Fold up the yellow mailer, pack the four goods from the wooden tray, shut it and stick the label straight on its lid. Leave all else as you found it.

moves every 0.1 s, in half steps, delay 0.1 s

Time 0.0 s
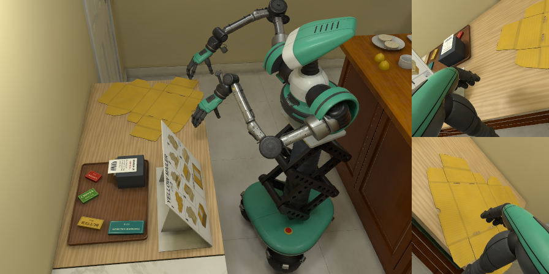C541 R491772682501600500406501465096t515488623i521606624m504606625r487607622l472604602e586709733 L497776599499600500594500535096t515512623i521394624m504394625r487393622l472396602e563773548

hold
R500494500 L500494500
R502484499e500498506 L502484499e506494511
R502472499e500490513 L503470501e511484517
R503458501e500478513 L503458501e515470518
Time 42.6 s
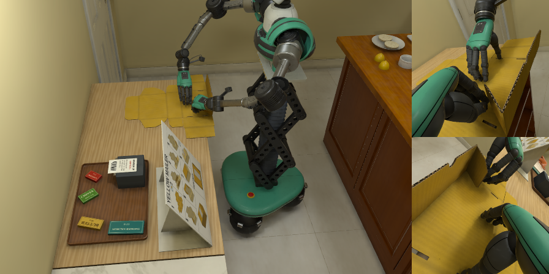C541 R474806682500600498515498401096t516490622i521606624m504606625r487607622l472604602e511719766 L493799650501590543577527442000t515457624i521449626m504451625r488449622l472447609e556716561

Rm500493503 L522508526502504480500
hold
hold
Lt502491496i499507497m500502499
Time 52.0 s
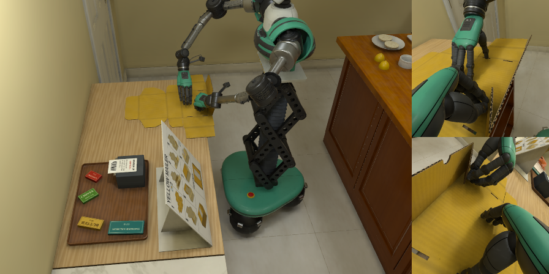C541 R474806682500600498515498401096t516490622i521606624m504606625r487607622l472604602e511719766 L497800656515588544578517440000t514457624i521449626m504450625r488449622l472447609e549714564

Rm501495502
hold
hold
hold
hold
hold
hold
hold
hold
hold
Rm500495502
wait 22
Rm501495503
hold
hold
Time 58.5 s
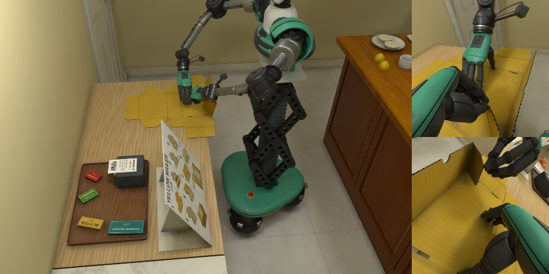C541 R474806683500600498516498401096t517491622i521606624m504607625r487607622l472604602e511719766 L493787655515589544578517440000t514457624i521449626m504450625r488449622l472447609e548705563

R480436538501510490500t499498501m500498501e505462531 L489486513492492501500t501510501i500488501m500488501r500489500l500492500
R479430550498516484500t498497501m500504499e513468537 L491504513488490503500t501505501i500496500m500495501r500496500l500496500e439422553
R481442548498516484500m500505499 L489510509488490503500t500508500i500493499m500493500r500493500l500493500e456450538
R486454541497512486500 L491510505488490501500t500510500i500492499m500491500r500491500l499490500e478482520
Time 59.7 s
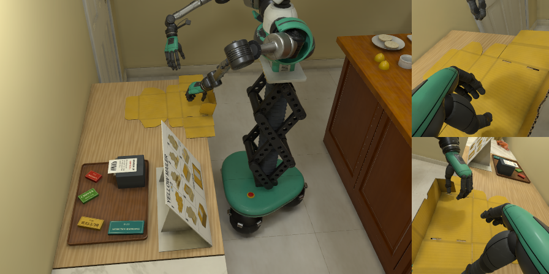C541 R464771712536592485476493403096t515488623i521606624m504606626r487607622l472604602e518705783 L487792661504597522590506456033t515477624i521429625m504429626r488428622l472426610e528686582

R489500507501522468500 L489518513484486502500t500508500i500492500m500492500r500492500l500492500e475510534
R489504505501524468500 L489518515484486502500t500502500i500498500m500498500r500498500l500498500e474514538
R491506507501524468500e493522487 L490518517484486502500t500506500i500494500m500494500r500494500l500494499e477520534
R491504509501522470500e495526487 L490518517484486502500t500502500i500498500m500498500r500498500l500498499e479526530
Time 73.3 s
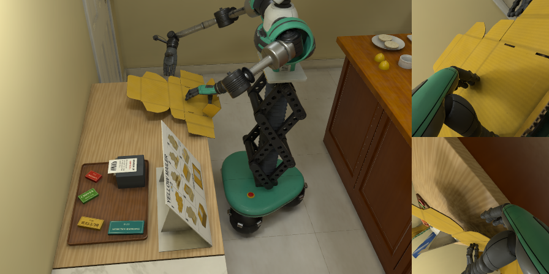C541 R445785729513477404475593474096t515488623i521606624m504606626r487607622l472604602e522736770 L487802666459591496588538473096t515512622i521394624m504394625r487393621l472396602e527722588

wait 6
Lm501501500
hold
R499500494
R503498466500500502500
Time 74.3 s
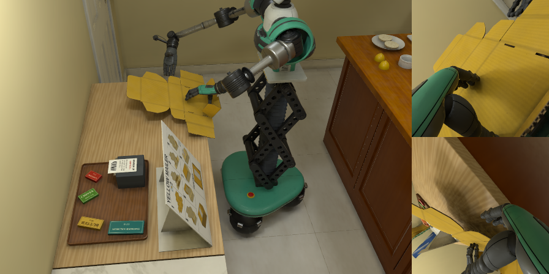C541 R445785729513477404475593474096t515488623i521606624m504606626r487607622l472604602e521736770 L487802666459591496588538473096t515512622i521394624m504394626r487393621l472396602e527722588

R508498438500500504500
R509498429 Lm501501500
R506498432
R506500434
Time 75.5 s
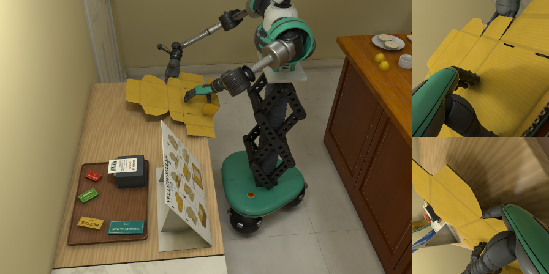C541 R452786700519478404458586472096t515488623i522608623m504607626r487607622l472604602e529742773 L486803666474597497593524473096t514512622i521394624m503393624r487393621l472396602e526719587

R514510501497496530500i499497501m500499500 L486524497503500472500e492482501
R514508499497496528500i499495502 L486526495503500470500e487478507
R514506499497496528500m500497500 L488526495503500472500m501501502
R516498500501494532500i500493503m500496500 L492524497502500482500t501494501
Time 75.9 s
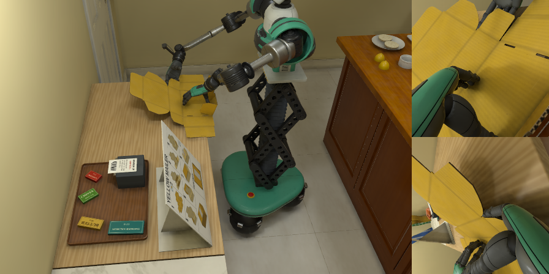C541 R456788700526482405441575470096t515488623i521610623m504609625r487607622l472605602e532745774 L485805666494600499596505474096t514513622i521394624m504394624r487393621l472396602e525714587

R520492500505490535500i500493503
R522492498509490535500i501493503m500496501 Lm501498502
R522492496511490535500i501493503m500496501e514490523 Lm501497502
R521492494515490534500i501493502 Lm500496502
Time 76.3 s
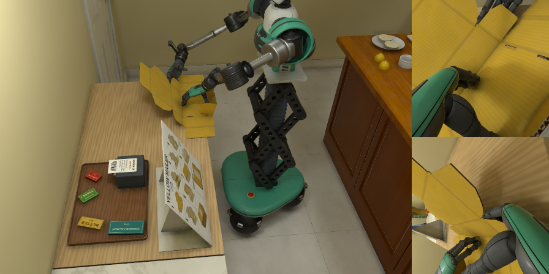C541 R460788701534494406426560469096t515488623i521607624m504607625r487607622l472605602e536746777 L484805666497600500596503474096t515510622i521394624m504397625r487393621l472396602e524713587

R519494492517490532500
R517498490519494530500 Lm500495502
R515500487519500530500i501499501m500501500 Lt502497501m501494501
R511504485519506530500m500502500
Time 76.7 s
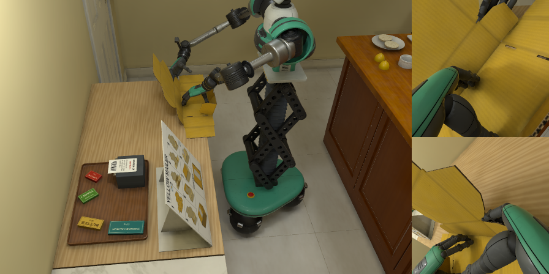C541 R464788700537516408415545473096t515488623i520601626m504604626r487607622l472605602e539743783 L484805666496600500596504474096t514510622i521394624m504397626r487393621l472396602e524713587

R508508483519512530500i502502500 Lm501493501
R505510484519514528500i502500500 Lm501492500
R506510482519514528500
R506510482519516530500 Lt502497501m500491500
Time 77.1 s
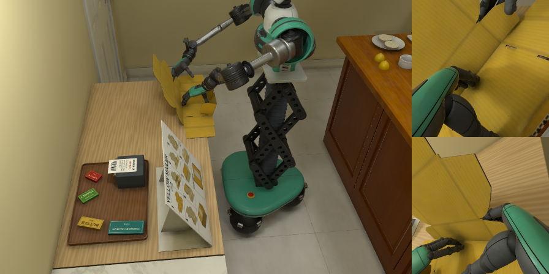C541 R466790698523535409405529487096t515488623i520604625m504606626r487607622l472605602e544740788 L484805666496600500596504474096t515510622i521394624m504397626r487393621l472396602e524713587

R506510482517516528500i503500500 Lm500490500
R505508486514510519500i503501500e485472511 Lm500490499
R503504484509504515500e498494502 Lt503497501m500489499
R504502482505502513500i503501500e519524494
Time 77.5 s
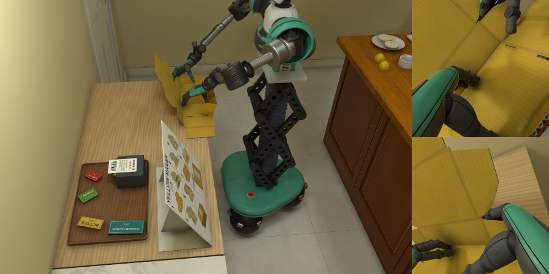C541 R467793696507549413401513499096t515488623i520605625m504606626r487607622l472605602e543734792 L484805666496600500596504474096t515510623i521394624m504396626r487393621l472396602e524713587

R501502486505504511500i503500500e535544489 Lm500492499
R501502490507506511500e542550484 Lt503497501m501497500
R503504488509506515500e550558477
R505508484514510521500i503497501e570576458 Lm501499500
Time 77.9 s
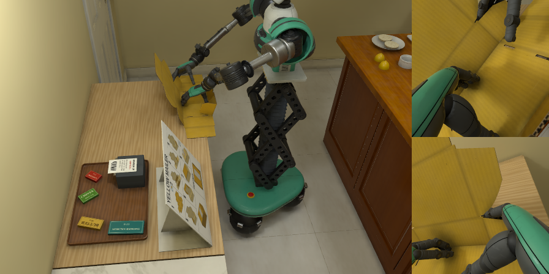C541 R467794695500553415400505503096t515488623i520607624m504606626r487607622l472605602e549742790 L484805666498600500597502474096t515510623i521394624m504388625r487393621l472396602e524713587

R508512481518514526500 Lm501500500
R508514481519516530500i504497501 Lt503498500m501501501
R510516479519516530500 Lm501502501
R510516475521516530500i504496502 Lm502503502
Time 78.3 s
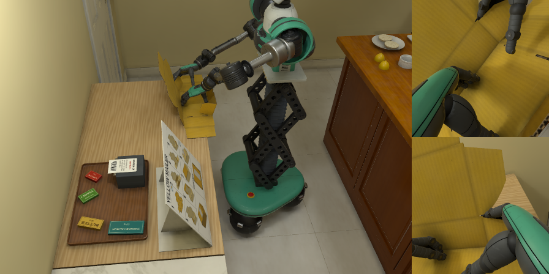C541 R467796694480560423402484514096t515488623i520607624m504606626r487607622l472605602e565757780 L484805666498600500597502474096t515510622i521394624m503389624r487393621l472396602e524713587

R512518475521514528500 Lt504498500m502504502
R516518479518512524500 Lm502505502
R515520487514508519500i505493503 Lm502506502
R511522491511504513500i505490504
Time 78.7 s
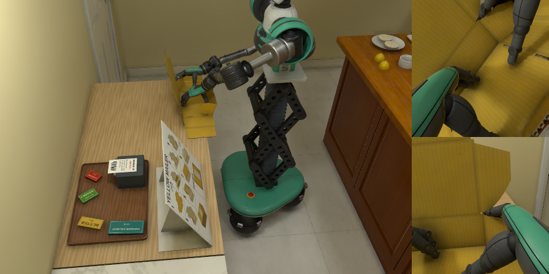C541 R468798692460563434409465522096t515488623i520611622m504606626r487607622l472605602e582767761 L484805666498600500597502474096t515511622i521394624m503389624r487393621l472396602e524713587

R505526492509500507500i504488504 Lm503507503
R503530494508498505500i503487505 Lm503508503
R501532494i502487505 Lm503509503
R501532492504500500500t495499500i500487505 Lm503510502
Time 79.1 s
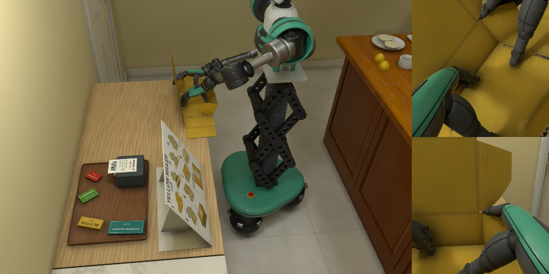C541 R469800694455563437412458521096t520488623i524610622m504606626r487607622l472605602e586768756 L484805666497600500597502474096t515511622i521394624m503389625r487393621l472396602e524713587

Rt492499500i499485505 Lm503511502
Rt491500500i498485505 Lm503512502
Rt490500499i497484505 Lm503513503
Rt489500499 Lm502514503
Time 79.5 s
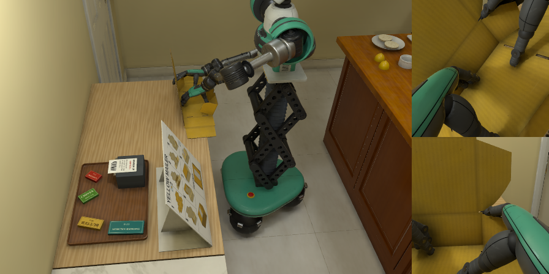C541 R469800694454563437412457521096t521488623i525610623m504606626r487607622l472605602e586768756 L484805666497600500597502474096t516511622i521394624m504389624r487393621l472396602e524713587

Rt488500499i496483505 Lm502515503
Rt487500499i497483505
R503532490504500498500t486500499i497483505 Lm502516503l499499500
R503532492 Lm502517503
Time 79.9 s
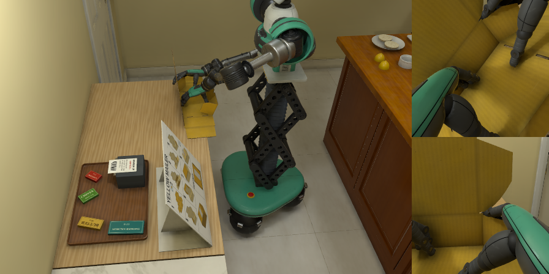C541 R468799693454563437412457521096t519487623i522607624m504606626r487607622l472605602e586769755 L484805666497600500597502474096t516511622i521394624m504390625r487393621l472396603e524713588

Rt486501499i497484504 Lm502518503
Rt485501499 Lt503497501l499498499
Ri498485504 Lm502519502l500498499
Rt484501499
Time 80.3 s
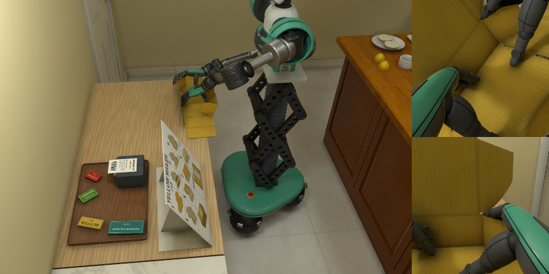C541 R469799693454563437412457521096t518487623i520605625m504606626r487607622l472605602e586769755 L484805666497600500597503474096t516511622i521394624m504391625r488393622l472397603e524713588

Lm502519502l500497498
Rt484501498
Rt483501498
hold
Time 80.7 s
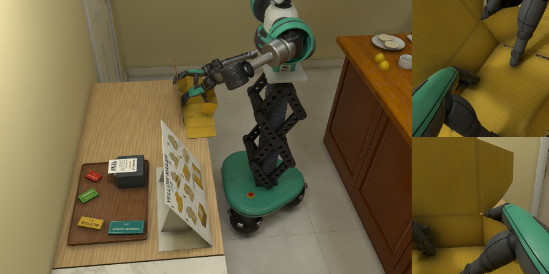C541 R469799693454562437412457522096t518487623i520604625m504606626r487607622l472605602e586769755 L484805666497600500597503474096t515511622i521394624m505394625r488393622l472397603e524713588

Rt482501498i501490503 Ll499496497
Ri502495501 Ll499495497
Rt480500497i502497501 Lm500516503
Rt480499497i502498501 Ll499494496
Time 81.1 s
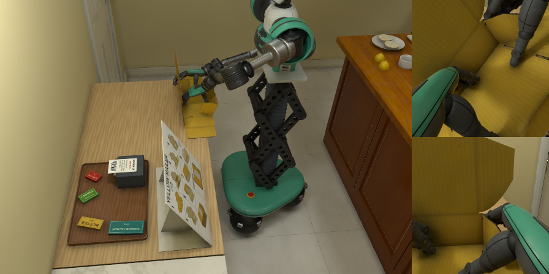C541 R469800693455563437411459522096t519489624i519599626m504606626r487607622l472605602e586768756 L484805666497600500597503474096t515511622i521394624m505394625r488393622l472397603e524713587

Rt479499497i503499501
Rt478499496i503500500 Lm500515502
Rt478498496i503500500 Ll499494496
Ri503501500
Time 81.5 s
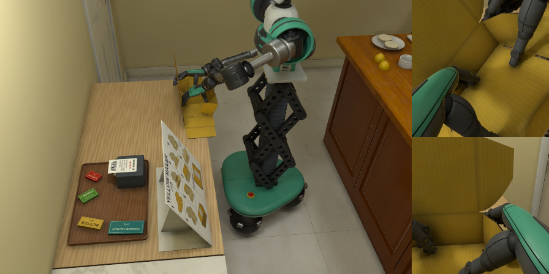C541 R469800693456564436411460521096t518491624i520601626m504606626r487607622l472605602e585768756 L484805666496600500596503474096t515511622i521394624m504395625r488393622l472397603e524713587

Rt477496495i503501500
Rt477496494i503500500 L504522496501500492500m500514502l498495497
Rt476495494i503499501
hold
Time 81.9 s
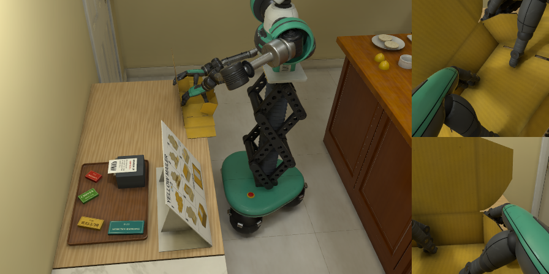C541 R469800693457564436411461521096t518490624i520605624m504606626r487607622l472605602e585768757 L484805666497600500596503474096t515510622i521394624m504395625r488393622l472395602e524713587

Rt475495494
Rt475495493i503498501 Lm501513502
Rt475494493i503498501
Rt475494493 Ll499497498
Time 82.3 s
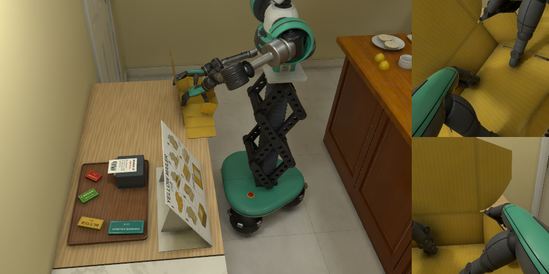C541 R469800693457564436411461521096t517490624i521607624m504606626r487607622l472605602e585768757 L484805666497600501596503473096t515511622i521394624m504395625r488393622l471394601e524713587

Rt474494493
Rt474494492 Ll500497498
Rt474493492i503496502 Lm501512502l500498499
hold
Rt474493492
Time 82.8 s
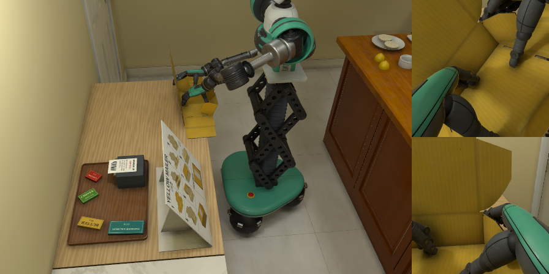C541 R469800693456564436411461522096t516489624i521606624m504606626r487607622l472605602e585768756 L484805666497600501596503474096t515511622i521394624m504395625r488393622l472394601e524713587

Rt473493491
Ri503497501 Lm500511502l500499499
Rt473492491
Ll500499500
Rt474491491 Ll499497499
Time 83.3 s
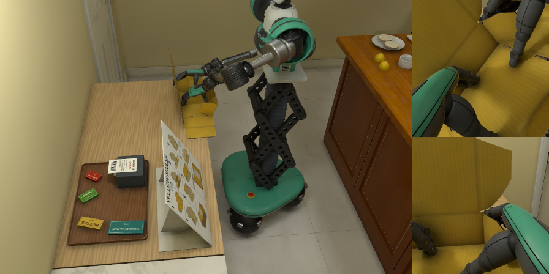C541 R469800693456563436411461522096t516489623i521605624m504606626r487607622l472605602e585768756 L484805666497600501596503473096t516511622i521394624m504395625r488393622l472394601e524713587

Rt475491491 Lm500510502l499499499
Ll499500500
Rt475490492 Ll499499499
Rt476490491 Ll499498499
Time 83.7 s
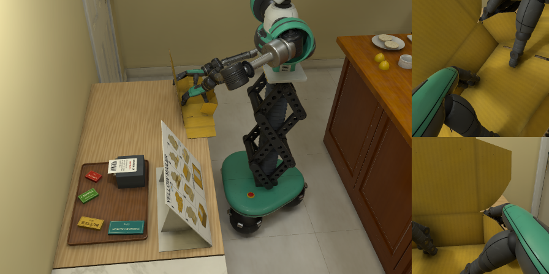C541 R469800693456564436411461522096t516489623i521605624m504606626r487607622l472605602e585768756 L484805666497600500596503473096t515511622i521394624m504395625r488393622l472394601e524713587

Lm501509502l499499499
Ri502498500 Ll499498499
Rt475490491 Ll499499500
Ri502497501 Ll500503502
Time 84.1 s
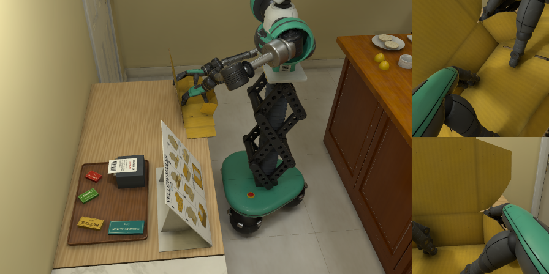C541 R469800693456564436411461522096t517489623i522605624m504606626r487607622l472605602e585768756 L484805666497600500596503473096t516511622i521394624m504395625r488393622l471394601e524713587

Rt476489491i502495502
Ri501493502 Lm500508502
Rt477489491 Ll500498499
Ri501492502
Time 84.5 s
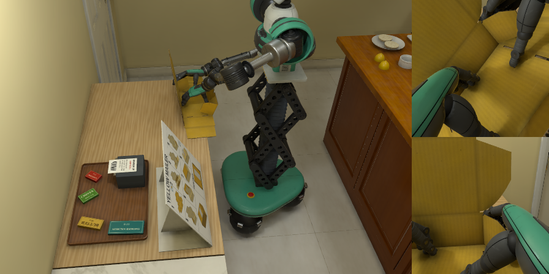C541 R469799693456563436411460522096t516488623i521603625m504606626r487607622l472605602e585769756 L484805666497600501596503473096t516511622i521394624m504395625r488393622l472399604e524713587

Ri501492502
Rt476490491i501491503 Lm500507502
Ri501490503
hold
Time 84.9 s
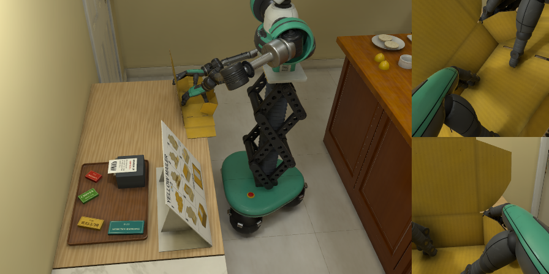C541 R468799693455563436411460522096t516487623i521602625m504606626r487607622l472605602e585769756 L484805666497600501596503473096t516511622i521394624m504395625r488393622l472396602e524713587

Rt476491491
Lm501506502
hold
Rt476492491
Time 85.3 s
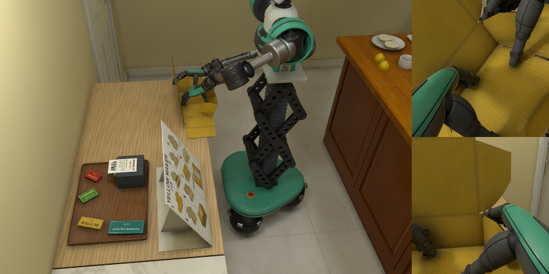C541 R468799693455562436412459523096t516487623i521601625m504606626r487607622l472605602e586769755 L484805666497600501596503473096t516510622i521394624m504395625r488393622l472396602e524713587

hold
Rt475492492
Rt475493492 Lm500505502
Rt477493492
hold
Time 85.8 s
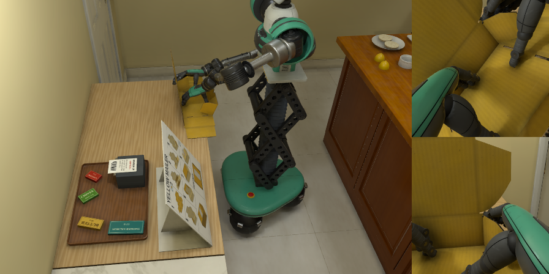C541 R468799693455563436412459523096t516487623i521601626m504606626r487607622l472605602e586769755 L484805666497600501596503473096t516510622i521394624m504394625r488393622l472396602e524713587

hold
Lm500505502
hold
Ri502491502
Lm500504502
Rt477493493
Rt478493493
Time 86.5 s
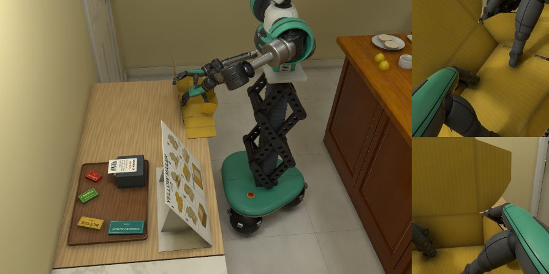C541 R468799693455562436412459523096t516487623i521600626m504606626r487607622l472605602e586769754 L484805666497600501596503473096t516510622i521394624m504394625r488393622l472396602e524713587

Rt479492493
Rt480492494 L502516496t501493503i500504501m500505500r500504500l500503502
L502494496t500494502i500505501r500505500
L505468490501500492500t499491502i500507501m500509500r500508500l500506503
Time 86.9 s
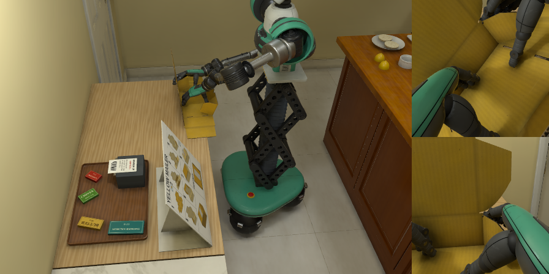C541 R468799693455563437412459523096t517487623i521600626m504606626r487607622l472605602e586769755 L484805666497600500596503473096t516509623i521395624m504394625r488394622l472396603e524713587

L510444477507500491500t499493500i500510500m500512500r500511500l500509504e517454465
Rt479494494 L518434457511498487500t499492500i500512500m500512500r500512500l500508504
Rt478494494 L527432442514498483500t500489500i500511500m500512500r500512500l500506503
Rt477495494i500493502 L532434433516498479500t500488500i500512500m500512500r500512500l500508502
